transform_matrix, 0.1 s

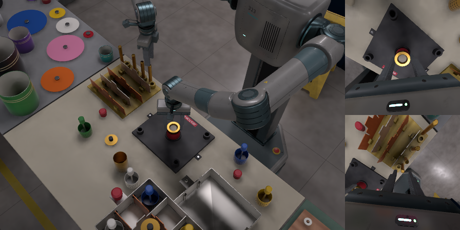R 391 -365 973, 0 0 -100, -87 -50 0, 39. L 518 -81 873, -1 -1 -100, 71 -71 0, 54. Base. Camera 1089 481 2111, -40 -40 -82, -71 70 1
right matrix: 0.499 -0.866 -0.002 0.391 -0.866 -0.499 0.003 -0.365 -0.004 0.000 -1.000 0.973; gripper: 0.039
left matrix: 0.707 0.707 -0.006 0.518 0.707 -0.707 -0.006 -0.081 -0.009 0.000 -1.000 0.873; gripper: 0.054
base: 0.000 0.000 0.000

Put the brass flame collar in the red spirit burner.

right matrix: 0.499 -0.867 -0.002 0.391 -0.867 -0.499 0.002 -0.365 -0.003 0.001 -1.000 0.973
left matrix: 0.707 0.707 -0.005 0.518 0.707 -0.707 -0.007 -0.080 -0.008 0.002 -1.000 0.867; gripper: 0.043
